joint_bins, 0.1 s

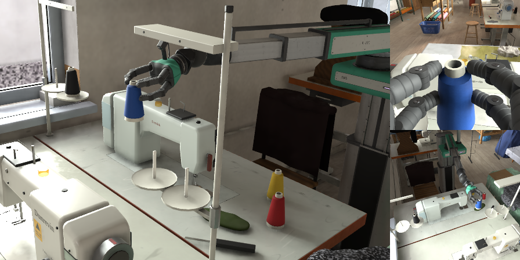R joints 11 165 192 56 -23 32, 1109 -121 392, 96 15 -22, 15 -99 0, 24, tips 18 -20 146, 18 20 146, -18 23 146, -18 -23 146. Torso joints 916. Camera 1787 816 735, -64 -67 -37, -73 68 4

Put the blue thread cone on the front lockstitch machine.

123 130 130 125 129 131 19 128 128 128 128 128 128 128 128 128 128 128 128 128
